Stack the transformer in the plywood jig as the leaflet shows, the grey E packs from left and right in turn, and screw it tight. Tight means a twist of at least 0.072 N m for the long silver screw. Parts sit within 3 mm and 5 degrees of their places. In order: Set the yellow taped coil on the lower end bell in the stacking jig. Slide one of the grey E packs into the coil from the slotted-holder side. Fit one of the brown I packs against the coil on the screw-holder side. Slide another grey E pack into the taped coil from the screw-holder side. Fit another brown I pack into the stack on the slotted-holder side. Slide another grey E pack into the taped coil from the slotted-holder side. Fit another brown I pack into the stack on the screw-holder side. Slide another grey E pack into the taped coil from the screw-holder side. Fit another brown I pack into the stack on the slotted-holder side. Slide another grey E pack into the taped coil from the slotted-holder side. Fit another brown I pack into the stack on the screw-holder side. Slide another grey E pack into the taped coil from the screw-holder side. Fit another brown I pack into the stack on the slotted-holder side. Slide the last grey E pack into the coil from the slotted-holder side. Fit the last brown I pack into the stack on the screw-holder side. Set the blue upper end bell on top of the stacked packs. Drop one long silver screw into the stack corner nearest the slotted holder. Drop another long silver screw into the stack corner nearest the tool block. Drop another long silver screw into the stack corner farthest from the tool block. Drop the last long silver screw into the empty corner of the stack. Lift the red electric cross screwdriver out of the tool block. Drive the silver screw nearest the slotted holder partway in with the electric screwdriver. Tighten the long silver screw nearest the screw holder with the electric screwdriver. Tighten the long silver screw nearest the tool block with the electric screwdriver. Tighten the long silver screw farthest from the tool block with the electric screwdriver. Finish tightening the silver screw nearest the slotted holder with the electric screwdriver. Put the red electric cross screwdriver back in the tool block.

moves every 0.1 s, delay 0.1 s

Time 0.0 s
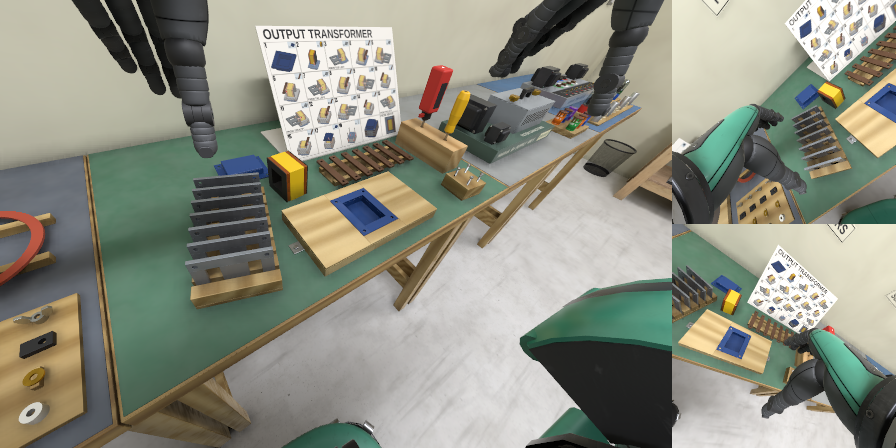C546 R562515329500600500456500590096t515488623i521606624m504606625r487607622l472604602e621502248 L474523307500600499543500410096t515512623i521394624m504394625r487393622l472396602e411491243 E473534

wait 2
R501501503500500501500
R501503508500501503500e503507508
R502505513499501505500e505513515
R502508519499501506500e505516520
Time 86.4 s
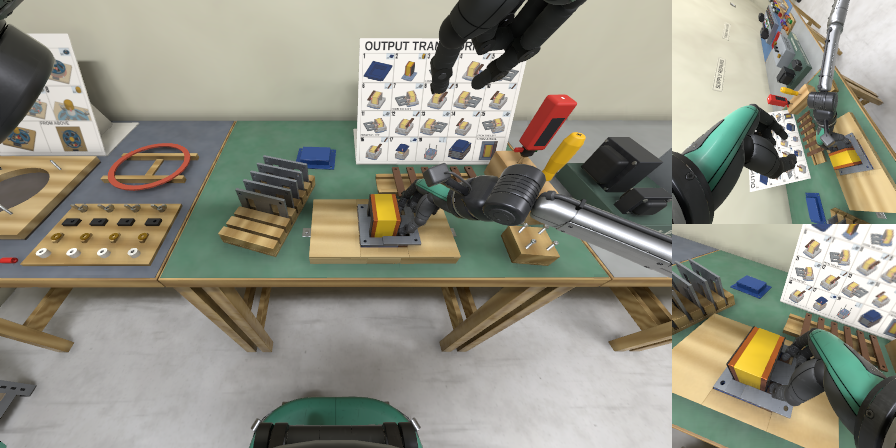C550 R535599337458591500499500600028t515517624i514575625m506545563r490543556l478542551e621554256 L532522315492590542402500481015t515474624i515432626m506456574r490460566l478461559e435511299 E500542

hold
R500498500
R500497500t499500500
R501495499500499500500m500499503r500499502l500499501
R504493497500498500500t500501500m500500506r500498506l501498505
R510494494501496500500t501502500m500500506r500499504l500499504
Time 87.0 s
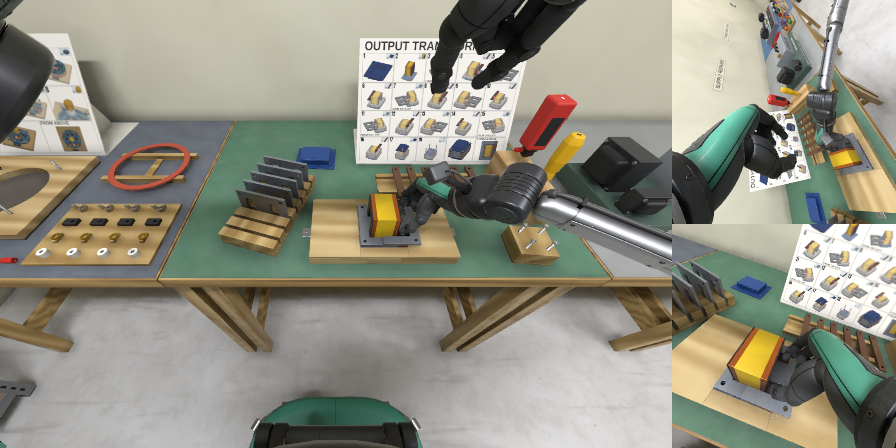C550 R536597337458591500498500600028t514517624i514575625m506544564r490542557l478541551e621552255 L532522315492590542402500481015t515474624i515432626m506456574r490460566l478461559e435511299 E500542

R516497489500494500500m500500506r500499503l501498504
R520500487500494500500m500499505r500499505l501499504
R521503489500494500500i501500500m500500502l501499504
R518506492500495500500m500500502r500500504
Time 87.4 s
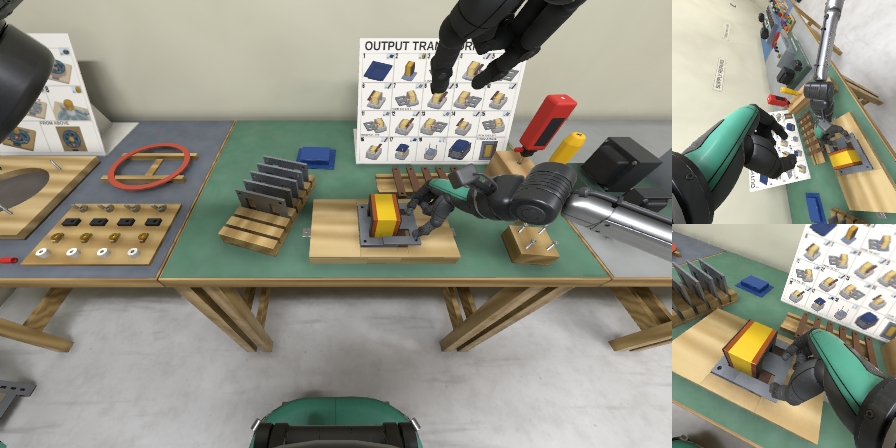C550 R543597332458591497491499600026t515518624i514576625m506543572r490540563l479539557e626546248 L532522315492590542402500481015t515474624i515432626m506456574r490460566l478461559e435511299 E500542

R514508495m500500502
R508508498l500500501
R503506499
R500503500
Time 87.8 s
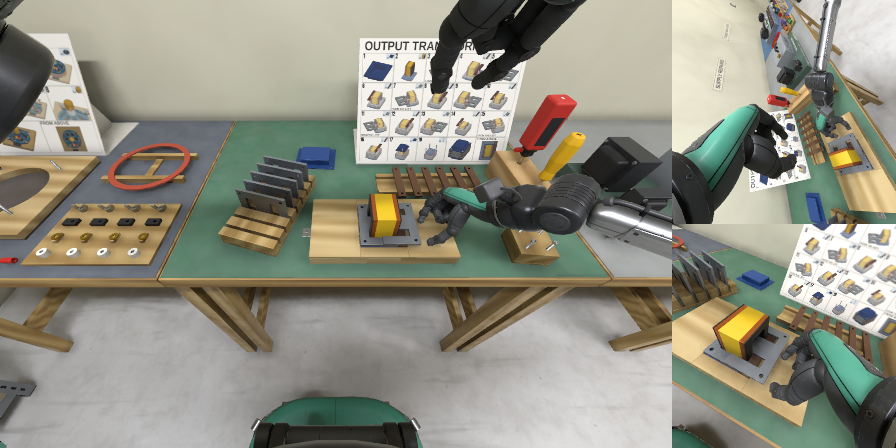C550 R548600330458591496488499599026t515518624i515575625m506543574r490540566l479539559e627543245 L532522315492590542402500481015t515474624i515432626m506456574r490460566l478461559e435511299 E500542

R500501500
hold
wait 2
R499500499
R497500499
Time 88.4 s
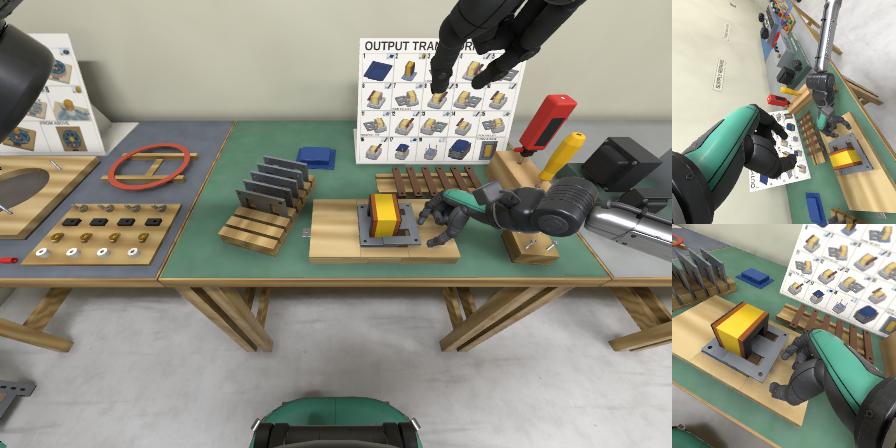C550 R548600330458591496488499599026t515518624i515575625m506543574r490540566l479539560e627544245 L532522315492590542402500481015t515474624i515432626m506456574r490460566l478461559e435511299 E500542

R496500500
R495500500
R494500500
R493500500500499500500
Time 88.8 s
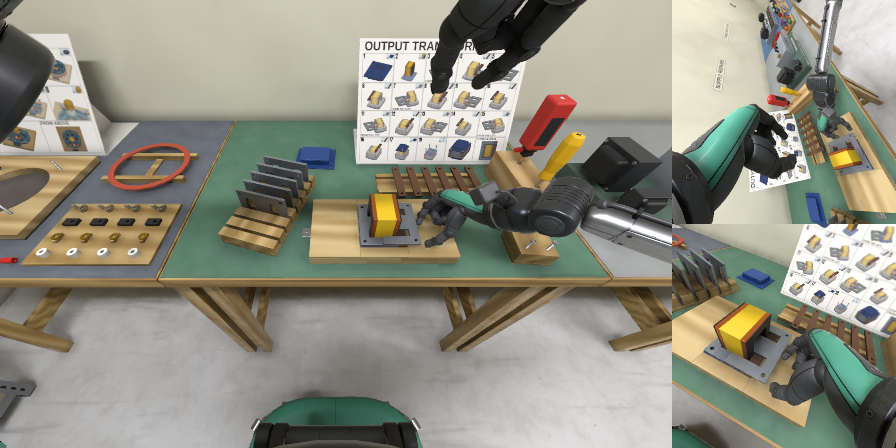C550 R546600330458591496488499599026t515519624i515575625m506543574r490540566l479539560e626545246 L532522315492590542402500481015t515474624i515432626m506456574r490460566l478461559e435511299 E500542

R493500500
R494500500t499500500
R494500499i499499500
R494500499
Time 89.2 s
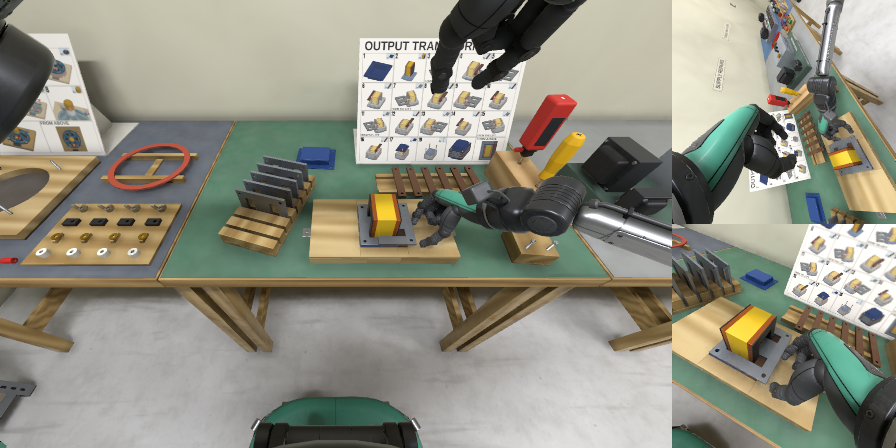C550 R544600330458591495487499599026t515519624i515575625m506543574r490540566l479539560e626546247 L532522315492590542402500481015t515474624i515432626m506456574r490460566l478461559e435511299 E500542

R494500500
R493500500
R494500500
R495500499i501500500
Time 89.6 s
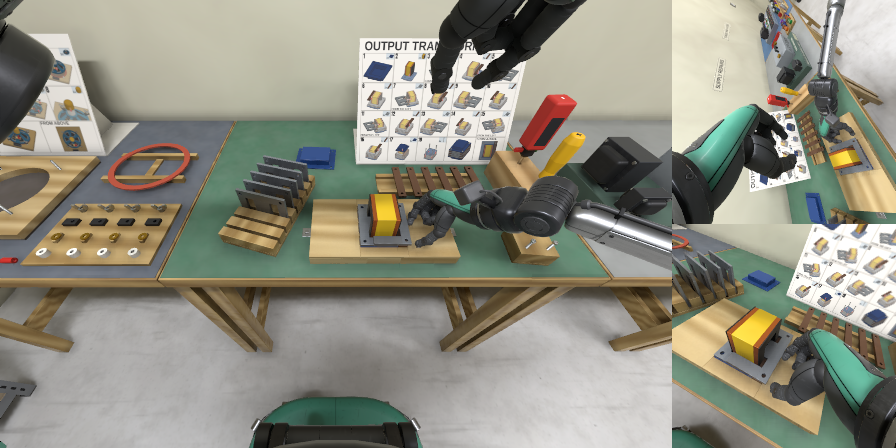C550 R541600330458591495487499599025t514519624i514575625m506543574r490540566l479539560e625548249 L532522315492590542402500481015t515474624i515432626m506456574r490460566l478461559e435511299 E500542

R496500499t501500501
hold
hold
R499500500i500499500
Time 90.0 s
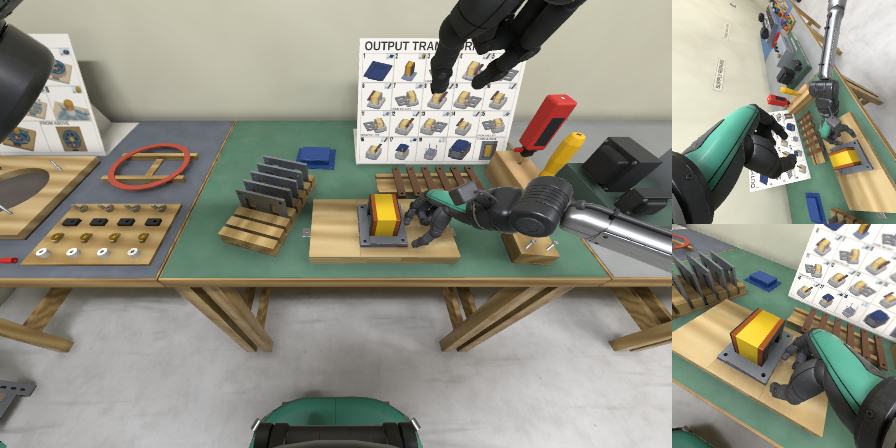C550 R540600330458591495487499599025t515519625i515575625m506543574r490540566l479539560e625548249 L532522315492590542402500481015t515474624i515432626m506456574r490460566l478461559e435511299 E500542

Rt500499500
hold
Rt500499499
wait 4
R499500500t500501500
R498500500500501501500
hold
hold
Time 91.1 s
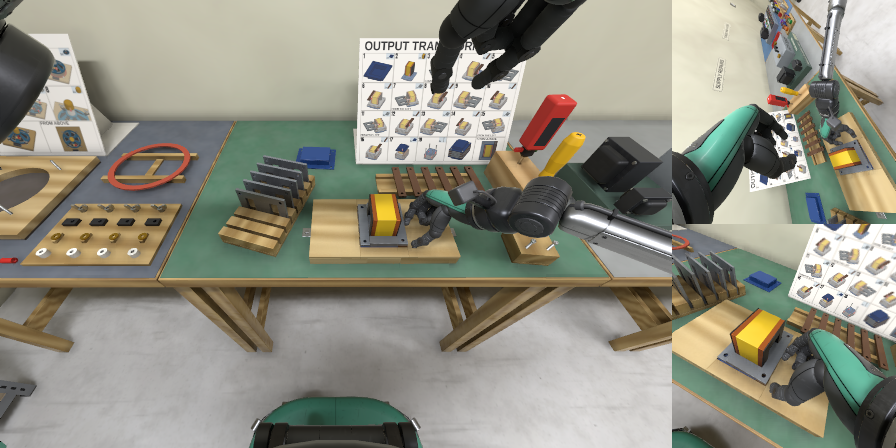C550 R540600330457590495488499599026t515518624i515575625m506543574r490540566l479539560e625549249 L532522315492590542402500481015t515474624i515432626m506456574r490460566l478461559e435511299 E500542

Ri501499499
hold
hold
Ri501500500
Rt500500501i501500501
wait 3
L499500501i500501500
R500500500 L500504504500501500500t500498500i500503499
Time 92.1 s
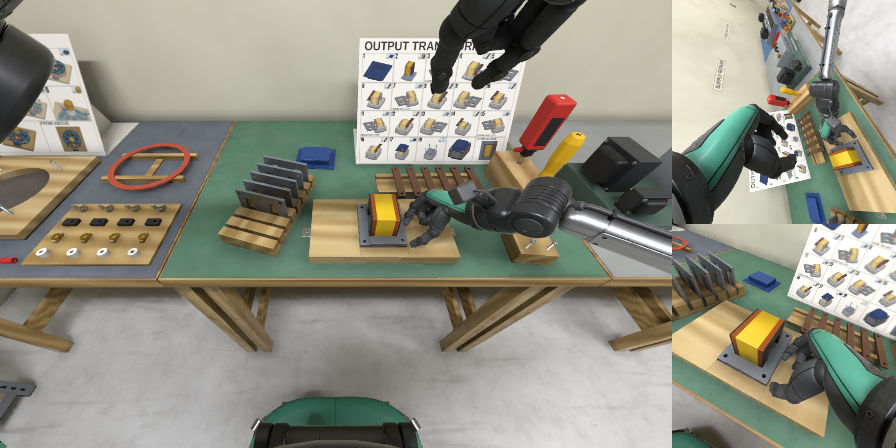C550 R540600330457590495488499599025t515519625i515574625m506543574r490540566l479539560e625548249 L532522316492590542402500481015t515474624i515432626m506456574r490460566l478461559e435511299 E500542

R502498500t499499499 L501509510499501501500t500494499i501507498m500500498r500499498l501500499
R505492500 L503518519498502502500t500499500i500502500m500500499r500499500l501500500
R508484500 L505526526498503503500t500497499i500504499m500500499r500500499l500500499
R509474498501498499500i499500500 L506533533498503504500t499502501i499496501m500500501r500500501l500500501
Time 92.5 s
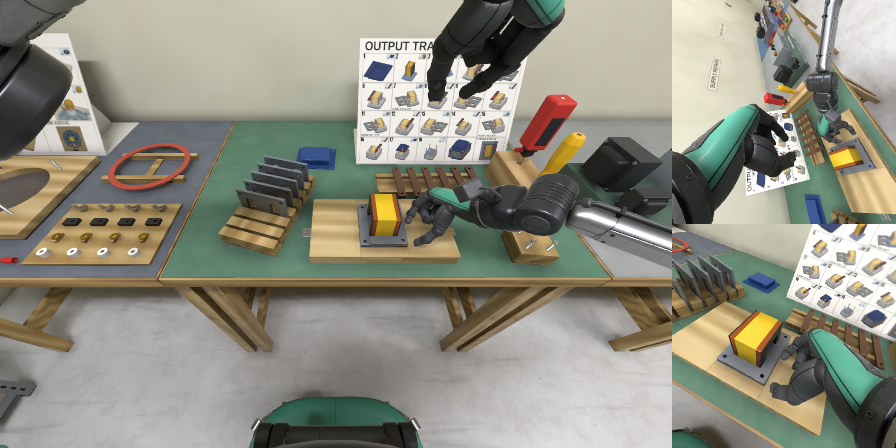C550 R542597330457590496488499599026t515518624i516575625m506543574r490540566l479539560e626546248 L533529323490591540401497484010t515471624i516436625m506456573r490460565l479461559e436516300 E500542

R508463495502496498500 L507537538497504504500
R507454492504494498500 L507538540497504502500t500502501
R506448490505492497500t501501500 L507538540498503501500t500501500i500499500
R507447489505489496500 L508538539498502499500
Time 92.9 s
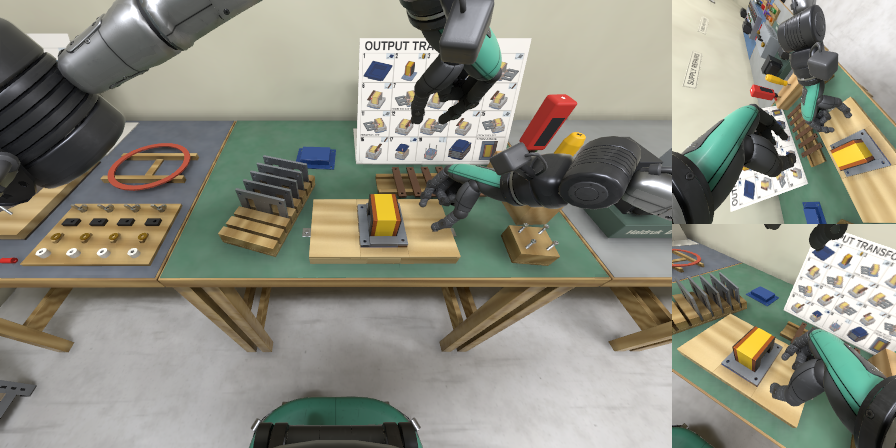C550 R545579327461592497480494598026t515518624i515575625m506543574r490540566l479539560e628537243 L537545340488592536401492489013t515473625i515433625m506456574r490460566l479461560e441524302 E500542

R508449490505486495500 L509539538499501497500
R512457492503484494500 L509541536500501495500
R516466493502482493500 L508543533501501494500e507523500
R522480492501481493500 L507546530502501494500e506523499
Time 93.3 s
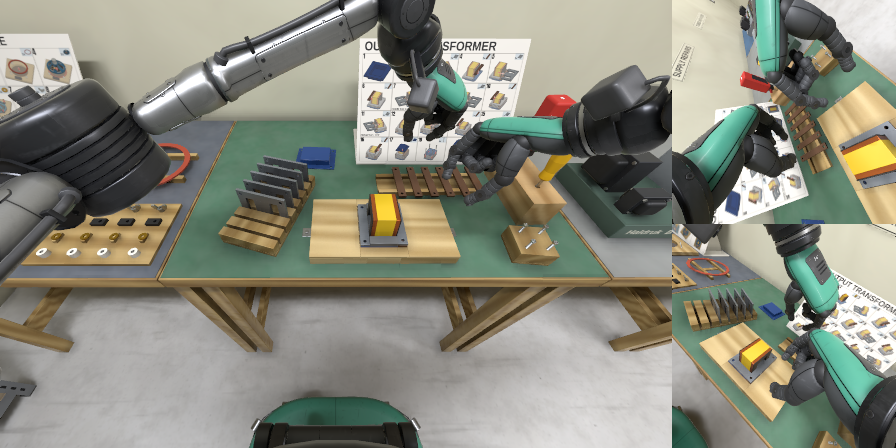C550 R551560324471595495458492590025t515519624i515575625m506543574r490540566l479539560e629532240 L541563355494594535400497490013t515473624i515433625m506456574r490460566l479461560e446534302 E500542

R528492489499482493500 L506548527504502495500
R535504483499485493500 L505549524504503497500
R539513477499488494500e502477465 L504549522504504499500
R541517471499492495500e498472457 L503546518504504500500
